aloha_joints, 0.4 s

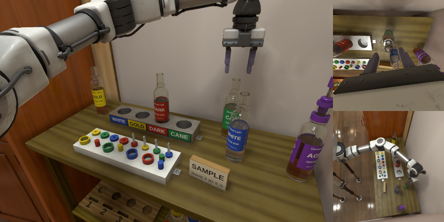R joints -10 102 87 66 80 97 109, 818 -253 270, 0 0 -100, 25 -97 0, 56. Torso joints 649. Base. Camera 176 -319 457, 78 40 -48, 44 -90 -4
[-0.175, 1.774, 1.527, 1.152, 1.403, 1.692, 1.901, 0.51, 0.649, 0.000, 0.000, 0.000]

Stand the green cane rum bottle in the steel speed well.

[-0.185, 1.728, 1.556, 1.182, 1.432, 1.643, 1.889, 0.51, 0.649, 0.000, 0.000, 0.000]
